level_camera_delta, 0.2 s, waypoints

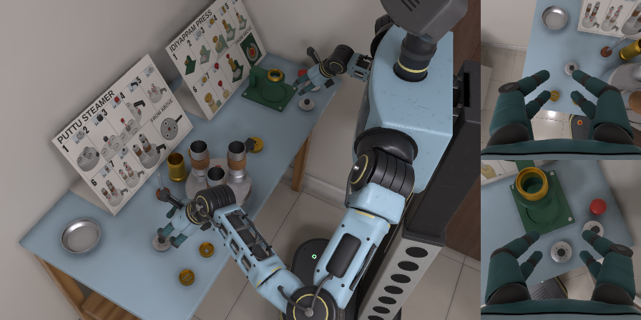R 229 1158 1242, -35 84 42, 77 0 64, 61, tips 19 -38 131, 19 39 131, -19 39 131, -19 -39 131. L -169 1042 606, -52 83 21, 37 0 93, 32, tips 19 24 131, 19 -24 131, -19 -24 131, -19 24 131. Base. Camera 2022, 0 79 62, 100 0 0

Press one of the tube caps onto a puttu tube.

R500532499500500500478t500512500i500488500m500488500r500512500 L500500500500500500501t500500500i500500500m500500500r500500500 B500500500
